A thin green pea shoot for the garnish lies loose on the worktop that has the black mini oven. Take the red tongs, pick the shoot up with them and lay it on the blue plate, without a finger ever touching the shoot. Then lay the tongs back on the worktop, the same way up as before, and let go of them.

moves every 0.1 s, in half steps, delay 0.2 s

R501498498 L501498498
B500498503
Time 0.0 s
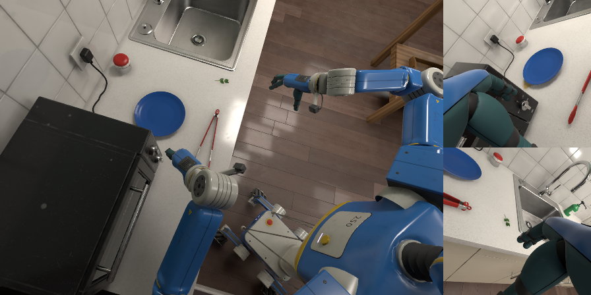C570 R579672361500600500430500571096t515488623i521606624m504606625e679635354 L497658287500600500570500429096t515512623i521394624m504394625e493643196

B501493510
B502487520
B503480531
L507496504 B504474540
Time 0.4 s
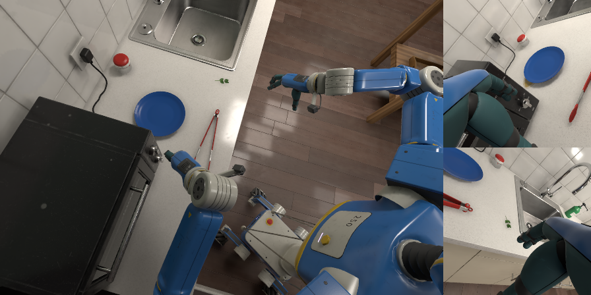C570 R577672361500600500429500570096t515488623i521606624m504606625e678635356 L497658286500600500571500430096t515512623i521394624m504394625e494643195

B505468548
R507498504 B506463557
B506459564
B507455570
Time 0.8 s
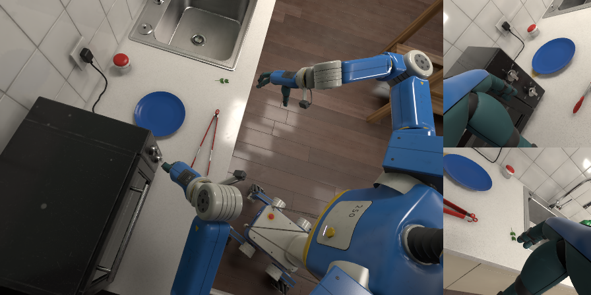C570 R566672363500600500420500560096t515488623i521606624m504606625e669635370 L497658278500600500580500441096t515512623i521394624m504394625e504643189

B508453573
B510450577
B510450578
B510449579
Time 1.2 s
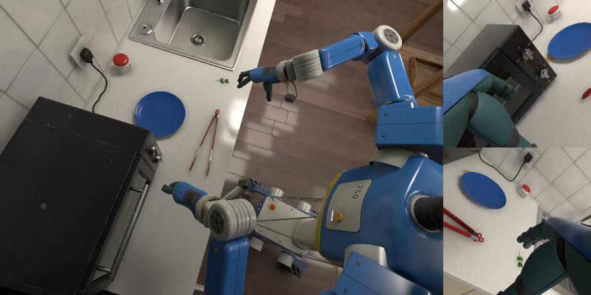C570 R552671364500600500410500543096t515488623i521606624m504606625e648635392 L500658267500600500590500457096t515512623i521394624m504394625e526643180

B509450578
B509452575
B508454572
B507457567
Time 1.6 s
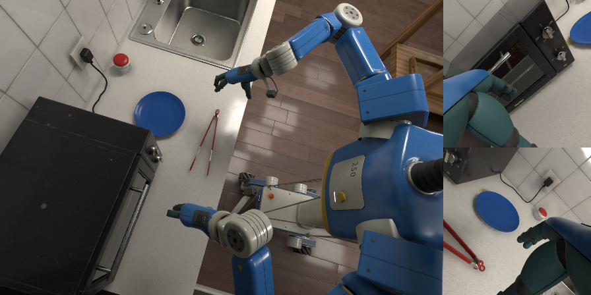C570 R532672362500600500402500521096t515488623i521606624m504606625e619635412 L505658256500600500598500480096t515512623i521394624m504394625e551643177

B507461561
B506464555
B504471545
B503476537
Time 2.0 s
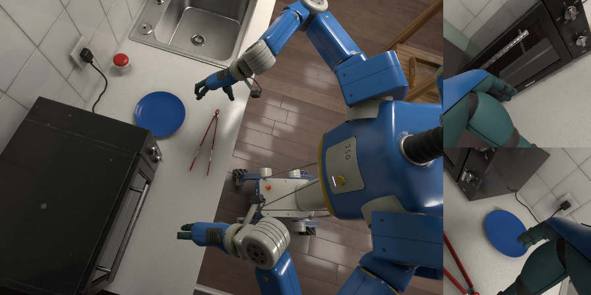C570 R515672355500600500400500498096t515488623i521606624m504606625e591635422 L512658245500600500600500502096t515512623i521394624m504394625e573643178

B503483527
B502490517
B500496507
hold
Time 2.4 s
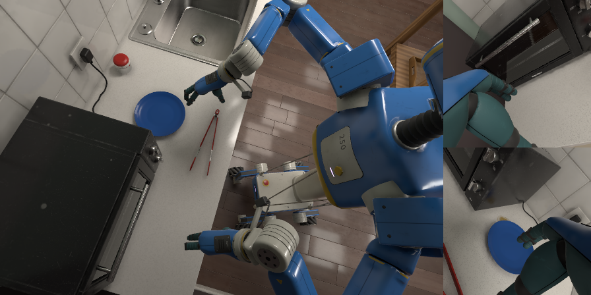C570 R508672351500600500401500488096t515488623i521606624m504606625e574635425 L516658242500600500599500513096t515512623i521394624m504394625e586643181

hold
hold
hold
hold
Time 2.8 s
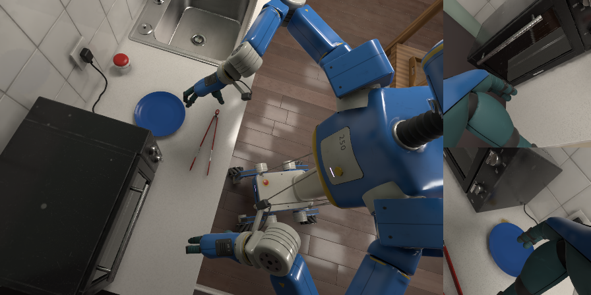C570 R508672349500600500401500487096t515488623i521606624m504606625e573635425 L517658240500600500599500513096t515512623i521394624m504394625e587643181

hold
hold
hold
R505508489496504500500t500505501i500495501m500494500
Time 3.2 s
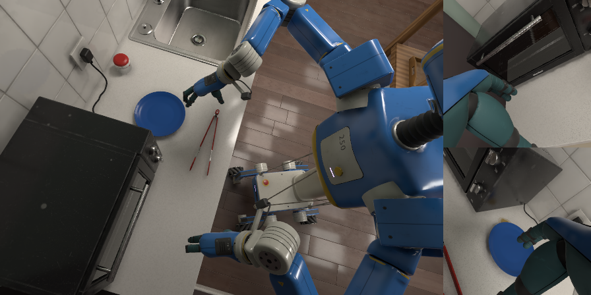C570 R507672350500600500401500487096t515488623i521606624m504606625e573635426 L517658241500600500599500513096t515512623i521394624m504394625e587643182

R506522475489510498500t500512501i500488501m500488500
R510538461484518499500i500486501m500488500
R512548451478524501500t500513500i500488500m500488500
R514556445476526501500t500512500i500489500m500488500
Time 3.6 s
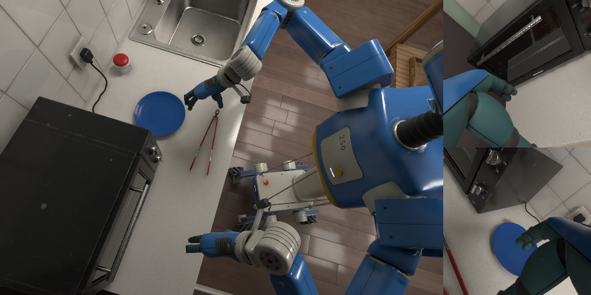C570 R508675347501600495400500492087t515496624i521597626m504598625e572637425 L517658241500600500599500513096t515512623i521394624m504394625e587643182

R513558442476526501500t500505500i500498500m500498500
R515558443475526503500t501519499i500488499m500493499
R515554446476524504500t500505500i500498500m500498500
R514544455481520504500t501518498i500489499m500492499
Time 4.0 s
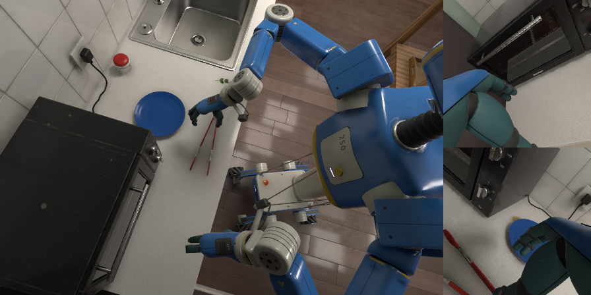C570 R510686335498598479400500510065t515507624i521587626m504588625e568648421 L517658241500600500599500513096t515512623i521394624m504394625e587643182

R509530468486514503500t499494500i500503500m500498500
R506516483492508502500
hold
Rt500496500i500502500
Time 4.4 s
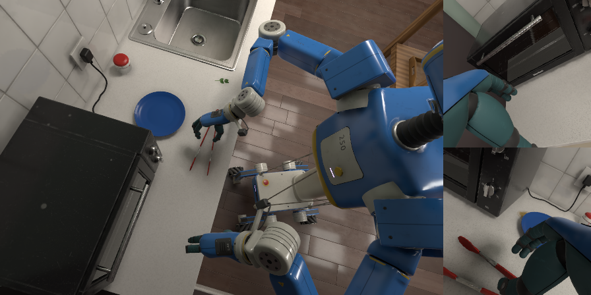C570 R512695326492594467403500523049t515517624i521580625m504582625e567661416 L517658240500600500599500513096t515512623i521394624m504394625e587643182

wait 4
R502496501
hold
hold
R504496500
hold
hold
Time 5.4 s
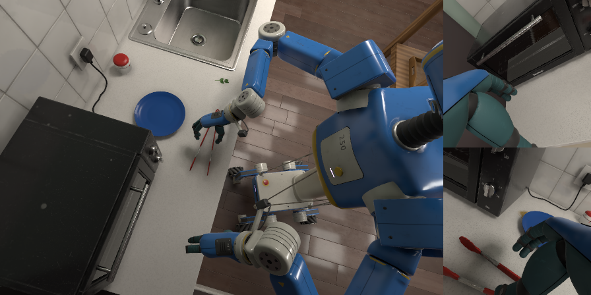C570 R512695326492594467403500523058t515511624i521583625m504583625e567662415 L517658240500600500599500513096t515512623i521394624m504394625e587643182

R504518505500502500500
R508538510
R511554509500502500500
R509556508e518520505
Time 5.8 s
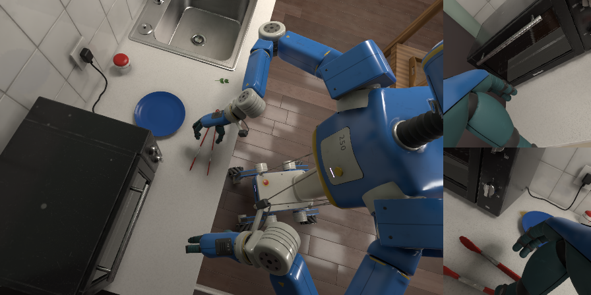C570 R512695326492594467403500523058t515511624i521583625m504583625e568662415 L517658240500600500599500513096t515512623i521394624m504394625e587643182

R505548503
R503532502
R503516499
hold
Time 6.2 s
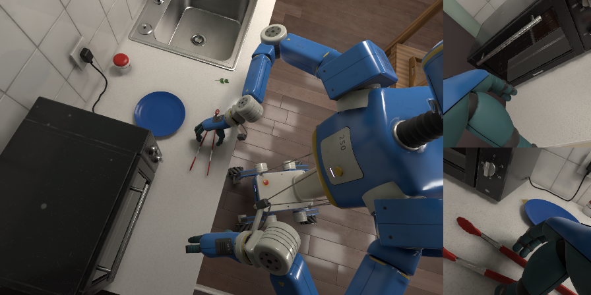C570 R514708328492594467403500524058t515511624i521583625m504583625e572666416 L517658241500600500599500513096t515512623i521394624m504394625e587643182

Rm500501501
R502502501t500507500i500494500m500495501
Rt500513500i500488500m500489501
Ri500488500m500489501
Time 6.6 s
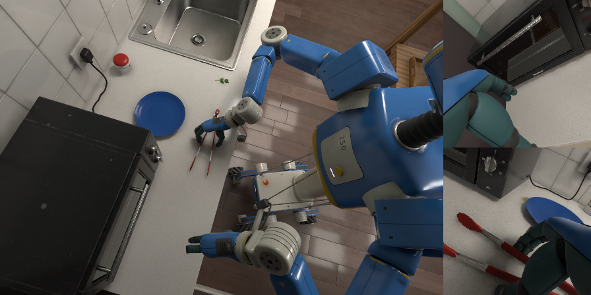C570 R514709328491594467403499524058t515511624i521583625m504583624e572668416 L517658240500600500599500513096t515512623i521394624m504394625e587643182

Rt500511500i500495500m499488500
Rt500499500i500499500m499495500
Rt501505499i500496499m499501500
Rt501511497i500491498m500499499
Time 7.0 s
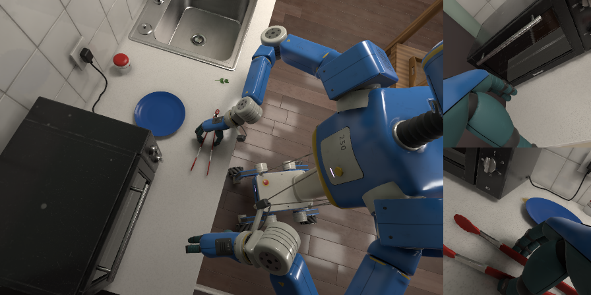C570 R513709328491594467403499524041t515519624i521575626m505575625e572667416 L517658241500600500599500513096t515512623i521394624m504394625e587643182

Rt502517496i499488498m500498499
Rm500497499
Rt501512497i499489498m500492499
Ri500490498m500491499
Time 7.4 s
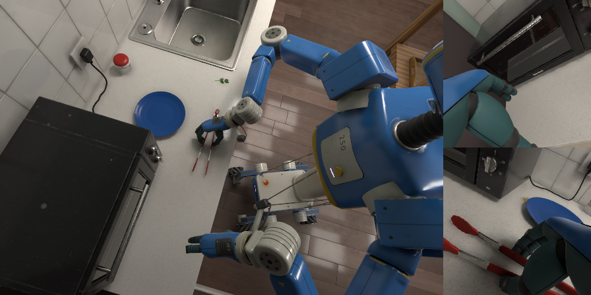C570 R513709328491594467403499524032t515526623i521571625m505574624e572667416 L517658240500600500599500513096t515512623i521394624m504394625e587643182

Rt500508499i500490498m500492499
Rt500508499i500491498m500496500
Rt501509498i500492498m500498500
R502488504500498500500t500506499i500494499m500499501
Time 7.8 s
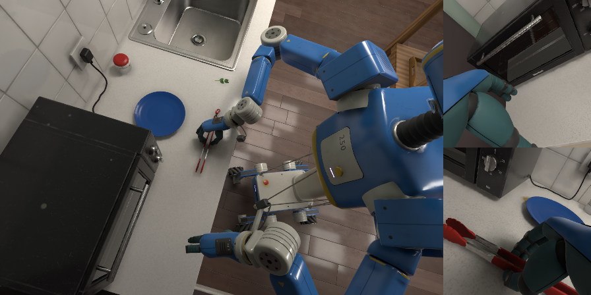C570 R514710328491594467403499524018t515532622i521564624m505566623e572668416 L517658240500600500599500513096t515512623i521394624m504394625e587643182

R500468512500494500500t500503499i500496499
R494450525500486500500t500500501i500498500
R491442537500474500500t501498501i500499500m500500501
R490450546502464501500
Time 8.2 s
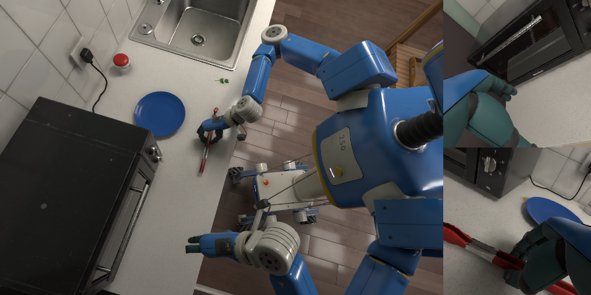C570 R514708329492594467403500523014t514534622i521562624m505564624e573666418 L517658240500600500599500513096t515512623i521394624m504394625e587643182

R488466549501460503500t501504499i500497499
R489484547501462503500t501506499i500496499
R487492546501462503500
R488492545501460503500
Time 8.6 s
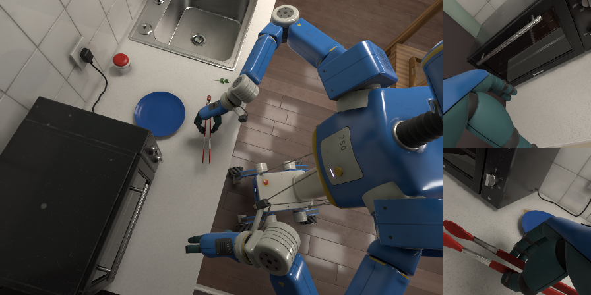C570 R511699337499594467400499500021t514529624i521564625m505565625e578651427 L517658241500600500599500513096t515512623i521394624m504394625e587643182

R488494545501460503500t501505499
R488494545501460503500t501504499
R489494543501462503500
R489492543501462503500
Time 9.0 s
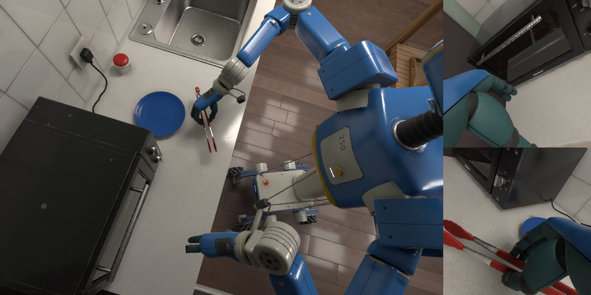C570 R509698347507595468404498473020t514530624i521564625m505565625e584641431 L517658241500600500599500513096t515512623i521394624m504394625e587643182

R490494546501460503500
R491494544501460503500m499498499
R491494541501460503500
R491492541501458503500i500497500
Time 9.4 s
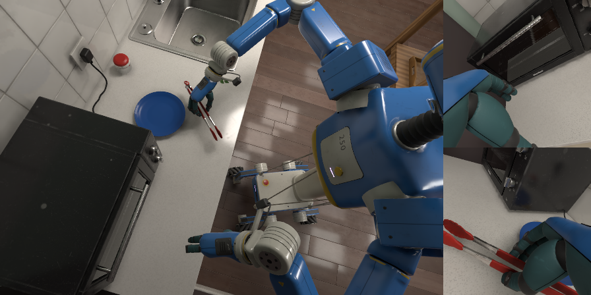C570 R506697356513595472415496448020t514530624i521564625m505565625e585638432 L517658241500600500599500513096t515512623i521394624m504394625e587643182

R492494542499458502500m500499500
R491494544499460502500
R489494543501460503500e473520483
R491494541500460504500e463516479
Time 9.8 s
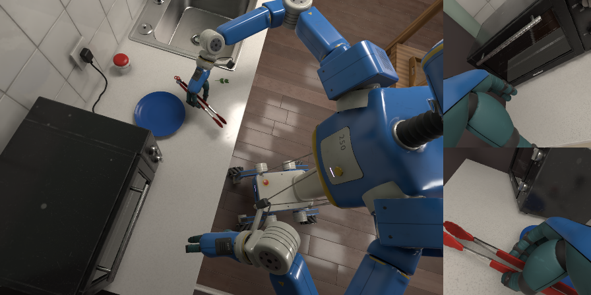C570 R504697364519595475430495429020t515530624i521564625m504565624e583643431 L517658241500600500599500513096t515512623i521394624m504394625e587643182

R491494541500460504500
R491494541501460503500
R491492541501460503500
R491494541499462502500
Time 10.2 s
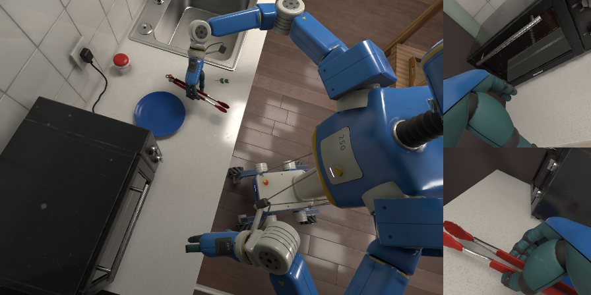C570 R502696373523595480453493412020t515529624i521565626m504565625e577647427 L517658241500600500599500513096t515512623i521394624m504394625e587643182

R491494544499462502500
R492494542501462503500
R491494541501460503500
R492494535501466503500
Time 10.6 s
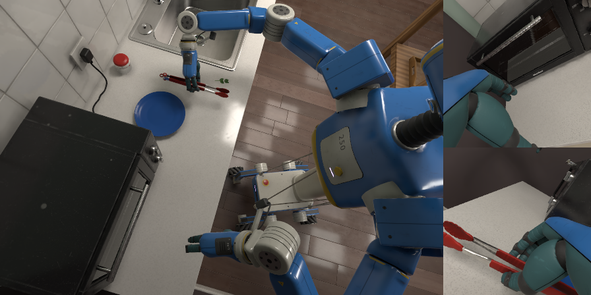C570 R500696383526595486479492403020t515529624i521565626m504565625e569649421 L517658241500600500599500513096t515512623i521394624m504394625e587643182

R495492527502474501500
R498494518502482501500
hold
hold
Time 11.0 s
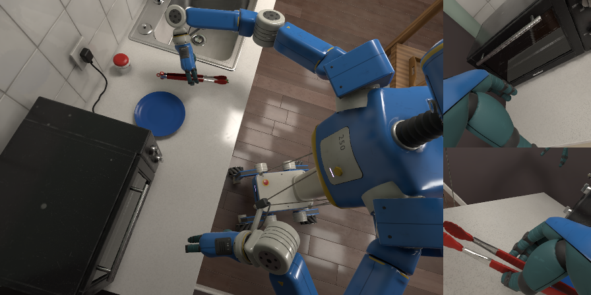C570 R497696392527596493506491401020t515529624i521565626m504565625e560648413 L517658241500600500599500513096t515512623i521394624m504394625e587643182

hold
hold
hold
R505496496
R505494496
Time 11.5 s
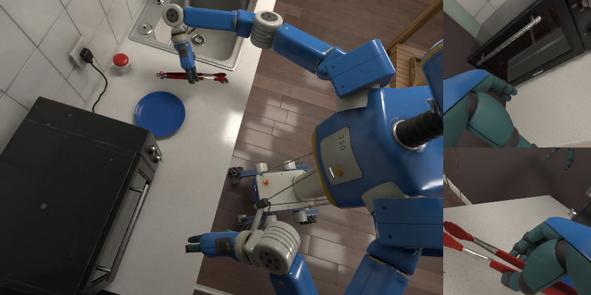C570 R497695393527596494510491401020t515529624i521565626m504565625e558648411 L517658241500600500599500513096t515512623i521394624m504394625e587643182

hold
hold
R504496498
hold
R502496501
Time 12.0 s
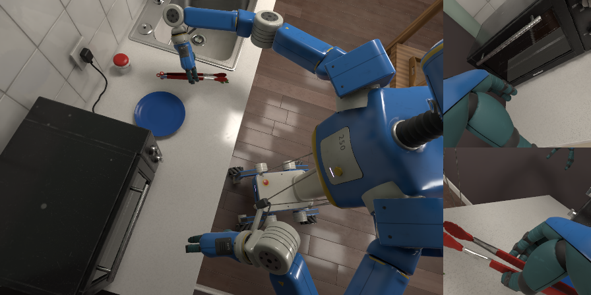C570 R497695393527596494510491401020t515529624i521565626m504565625e558648412 L517658241500600500599500513096t515512623i521394624m504394625e587643182

R489496510501502506500
R478498519504504512500
R470506526507506516500
R467516529507508519500
R479526518
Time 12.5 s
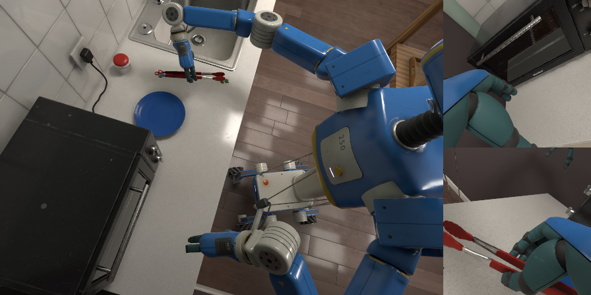C570 R495696395524597495509493401020t515529624i521565626m504565625e557648411 L517658241500600500599500513096t515512623i521394624m504394625e587643182

R494530506
R503526499
R503518499
R504508498
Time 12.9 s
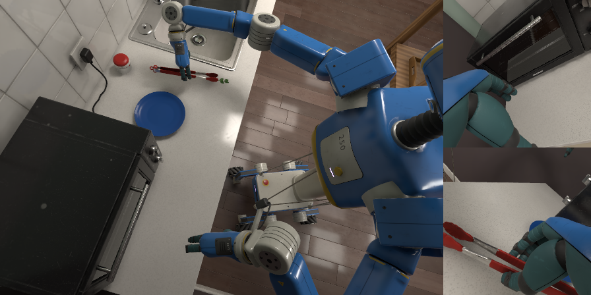C570 R489701399516599497506496400020t515529624i521565626m504565625e556649409 L517658241500600500599500513096t515512623i521394624m504394625e587643182

hold
hold
hold
R501498498t501509498i499493498m501497499
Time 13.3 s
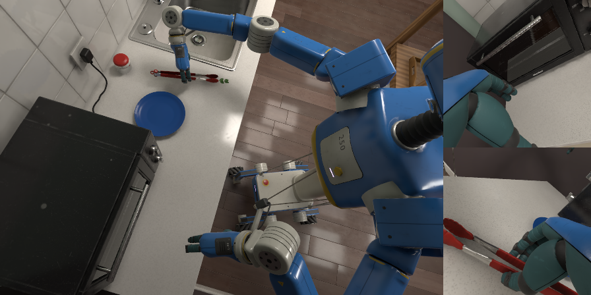C570 R490704399516599497506496400020t515529624i521565626m504565625e555650408 L517658241500600500599500513096t515512623i521394624m504394625e587643182

R501504498t502515496i499489497m501495498
R502506497t502518494i499487495m500494497
R502506497t502516495i499488496m500493498
hold
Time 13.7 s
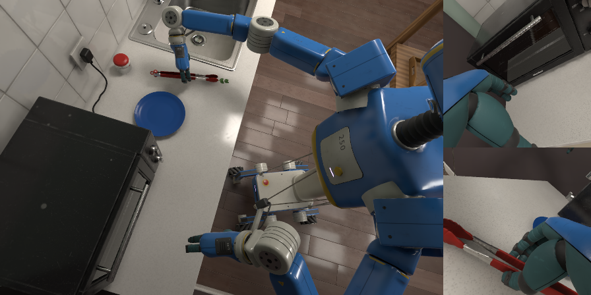C570 R489705399516599497506496400018t515531624i521563625m504564625e555650407 L517658241500600500599500513096t515512623i521394624m504394625e587643182

hold
Rt502513496i500490497m500495498
R503494499t502514496i500490497
R503484499
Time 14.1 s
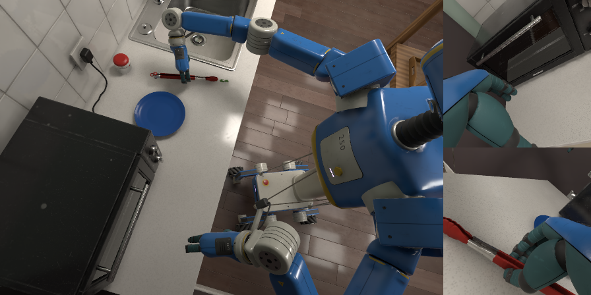C570 R489706399516599497506496400010t515535623i520560624m504561624e554651407 L517658241500600500599500513096t515512623i521394624m504394625e587643182

R504474498
R504458498t502515495i500489496m500494498
R506448499
R504446498e500472507
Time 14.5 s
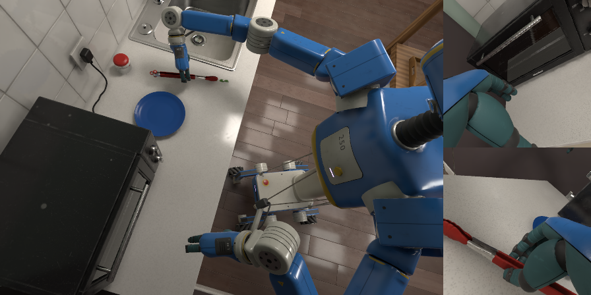C570 R489704399516599497506496400010t515535624i521560625m504560624e555650407 L517658241500600500599500513096t515512623i521394624m504394625e587643182

R504452498
R504468498
hold
hold
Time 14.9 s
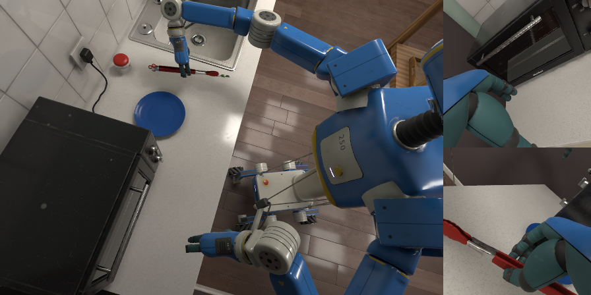C570 R489695399516599497506496400009t515535624i521559625m504560624e556645409 L517658241500600500599500513096t515512623i521394624m504394625e587643182

hold
hold
hold
hold
R496494495502508501500t501515495m501493497
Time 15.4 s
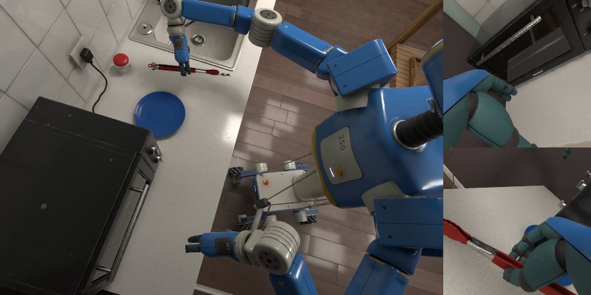C570 R489694399516599497506496400009t515535624i521559625m504560624e556645410 L517658241500600500599500513096t515512623i521394624m504394625e587643182

R488492493501516503500
R478492491501524503500
R472492487501532503500
R467490484500536504500
R466490486501538506500
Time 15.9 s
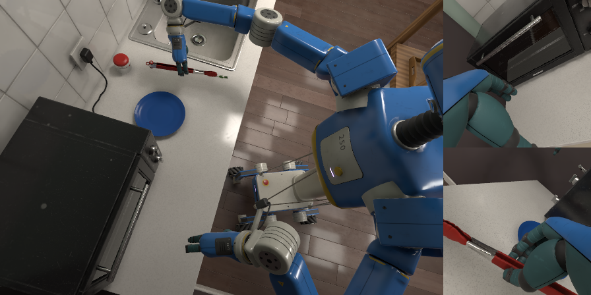C570 R487693398515599496499497400009t515535624i521559625m505560624e556645410 L517658241500600500599500513096t515512623i521394624m504394625e587643182

R466490486502536504500
R466490486502538504500
R467490484502538504500
R466490486502538504500
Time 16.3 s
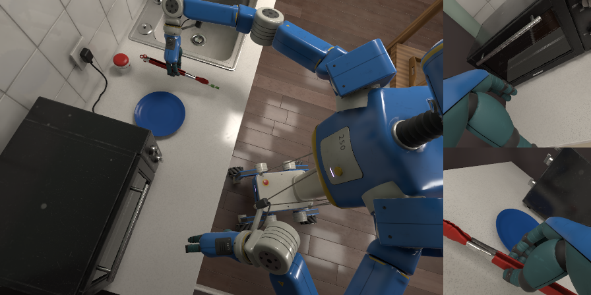C570 R479692395511599494471497404009t515535624i521559625m505560624e558645412 L517658241500600500599500513096t515512623i521394624m504394625e587643182

R466490486502536504500
R465490485502538504500
R466490483502538504500
R466490483502538504500e499488502
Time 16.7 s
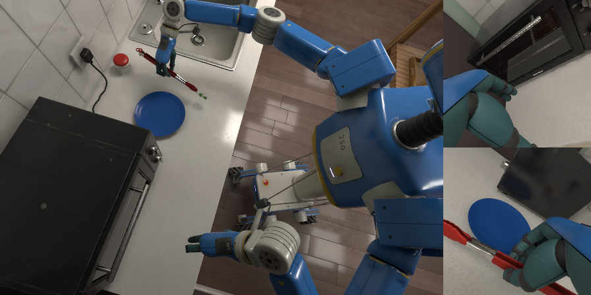C570 R471691392507600493447498415009t515535624i521559625m505560624e559645413 L517658241500600500599500513096t515512623i521394624m504394625e587643182

R467490484502536504500e494488498
R466488486502538504500
R466490483503538502500
R466492483503538502500
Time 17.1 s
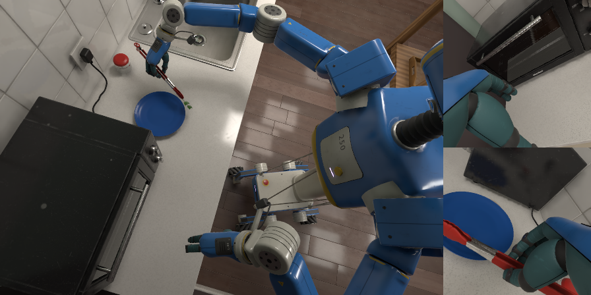C570 R463690390503600493426498432009t515535624i521559625m505560624e559644414 L517658241500600500599500513096t515512623i521394624m504394625e587643182

R466494483503536502500
R466498486503534502500
R472506487502528501500
R482514491502520501500
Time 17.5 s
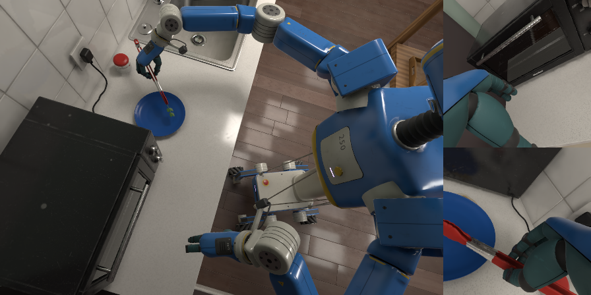C570 R456690387501600495413498451009t515535624i521559625m505560624e557642412 L517658241500600500599500513096t515512623i521394624m504394625e587643182

R492510495502512501500
hold
hold
hold
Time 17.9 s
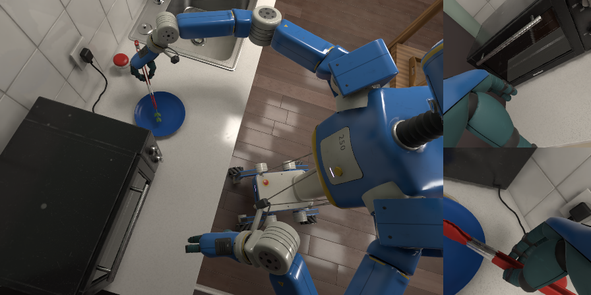C570 R451692385500600496405498468009t515535624i521559625m505560624e555643409 L517658241500600500599500513096t515512623i521394624m504394625e587643182

hold
hold
Ri499490497m500493496
R506498506
R509504520501502498500
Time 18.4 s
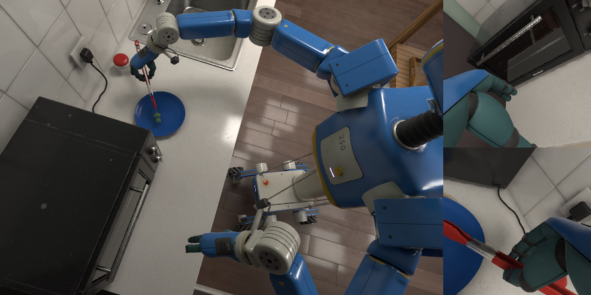C570 R451692385499600496405498469009t515535624i521559625m505560624e555643409 L517658241500600500599500513096t515512623i521394624m504394625e587643181

R510512525
R509520520501502498500
R506524509
R504522500
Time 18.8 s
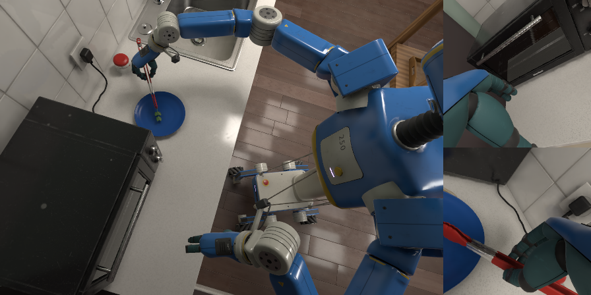C570 R452694388500600497405499469009t515535624i521559625m505559623e556643410 L517658241500600500599500513096t515512623i521394624m504394625e587643181

R504514498t501508498i500495499m500496499
R502504497t500499500i500500501m500499500
R503500499502500501500t500498500i500502500m500502500
R503496499t500497500i500504500m500504500
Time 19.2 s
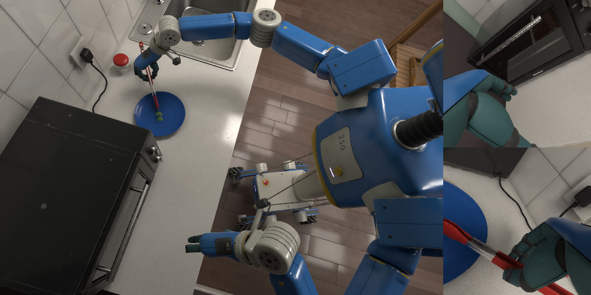C570 R452699389501600497405500470010t515534624i521559625m505559623e556645410 L517658241500600500599500513096t515512623i521394624m504394625e587643181

Ri500502499
Rm500500499
R504488498
R504472498t501505499
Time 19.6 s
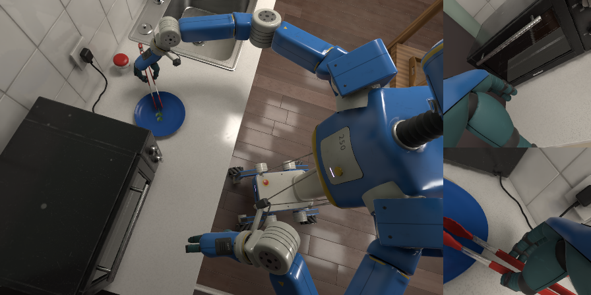C570 R452700389501600498405500470022t514527625i522564626m505565624e556646410 L517658241500600500599500513096t515512623i521394624m504394625e587643181

R503458499t500506498m500497498
R503452499i499497499
R504460498t500507498i499496499
Ri500496498
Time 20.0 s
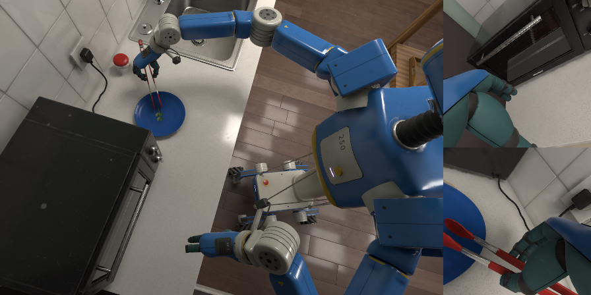C570 R452696389500600498405500470022t515527625i522565626m505564624e556644410 L517658241500600500599500513096t515512623i521394624m504394625e587643181

R503490499t500507498
Rm500497499
Rt501504499i500498500m499503502
R506496494t501506499i499496500m499502502
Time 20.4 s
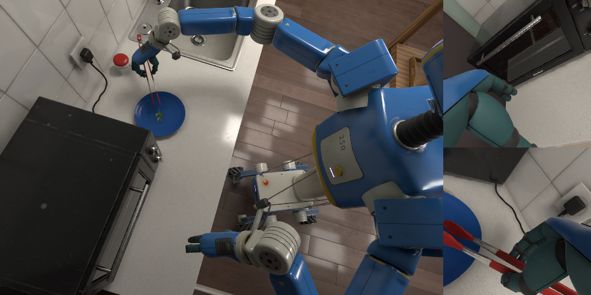C570 R452691389500600498405500470020t515529624i521563625m505564623e556642411 L517658241500600500599500513096t515512623i521394624m504394625e587643181

R518496483498504499500t501508498i499494499m500501501e506492509
R536500466496510500500t501507498i499493498m500498499
R557502446493516500500t501506499m500499500
R574504431491518499500t501504499
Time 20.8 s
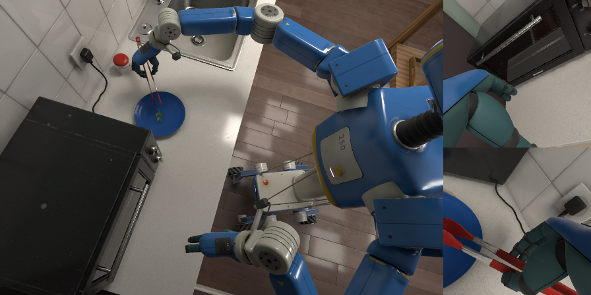C570 R453691388501600497404500471020t515530624i521564626m504566625e557641412 L517658241500600500599500513096t515512623i521394624m504394625e587643182

R582504422489520498500t501503500i500496499
R585504419488522500500
R583506417488522500500
R583506417488522500500i500496499
